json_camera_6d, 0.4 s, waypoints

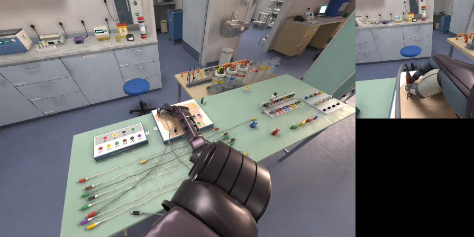R -116 -36 823, -72 44 54, -2 -78 62, 0, tips 15 30 104, 14 48 106, 6 37 52, -8 36 47, -18 35 42. Base. Head -56 48. Camera 1482, 0 -67 -74
{"arm": {"position": [-0.116, -0.036, 0.823], "rotation": [-0.694, -0.438, -0.572, -0.018, -0.783, 0.622], "gripper": 0.000, "thumb": [0.015, 0.030, 0.104], "index": [0.014, 0.048, 0.106], "middle": [0.006, 0.037, 0.052], "ring": [-0.008, 0.036, 0.047], "little": [-0.018, 0.035, 0.042]}, "base": [0.000, 0.000, 0.000], "head": [-0.986, 0.830]}

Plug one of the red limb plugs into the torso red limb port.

{"arm": {"position": [-0.116, -0.029, 0.829], "rotation": [-0.698, -0.438, -0.567, -0.020, -0.780, 0.626], "gripper": 0.000, "thumb": [0.014, 0.054, 0.092], "index": [0.019, 0.022, 0.092], "middle": [0.006, 0.037, 0.053], "ring": [-0.009, 0.036, 0.047], "little": [-0.018, 0.035, 0.043]}, "base": [0.000, 0.000, 0.001], "head": [-0.985, 0.831]}
